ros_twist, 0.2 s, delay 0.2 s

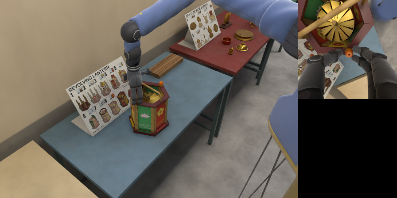R 632 -548 245, 0 -1 -100, -17 99 -1, 27, tips 0 -25 177, 15 24 178, -15 24 178. Base. Camera 665 435 1078, -8 -75 -65, -99 11 0

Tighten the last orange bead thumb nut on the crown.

twist: {linear: {x: 0.005, y: 0.008, z: 0.000}, angular: {x: 0.01, y: 0.01, z: 1.68}}
gripper: {position: 0.026}
thumb: {thumb_x: 0.000, thumb_y: 0.000, thumb_z: 0.000}
index: {index_x: 0.000, index_y: 0.000, index_z: 0.000}
middle: {middle_x: 0.000, middle_y: 0.000, middle_z: 0.000}
cmd_vel: {linear: {x: 0.000, y: 0.000}, angular: {z: 0.00}}
